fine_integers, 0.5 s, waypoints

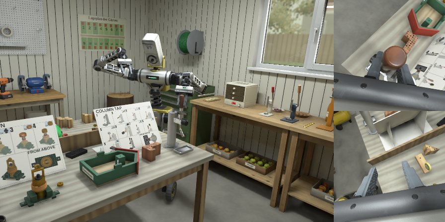R 366 -107 425, 45 49 -74, 74 -67 0, 52. L 645 410 302, 66 2 -75, 1 -100 -1, 28. Base. Camera 2127 807 672, -92 -30 -26, -32 95 4
36619,-10700,42495,-24594,-10900,-9462,5217,64489,40965,30163,-29265,-115,-10941,2778,0,0,0

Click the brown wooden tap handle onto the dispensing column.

36856,-10634,42460,-24606,-10899,-9430,5217,64280,40992,30454,-29390,-104,-10586,1792,-21,-2,3
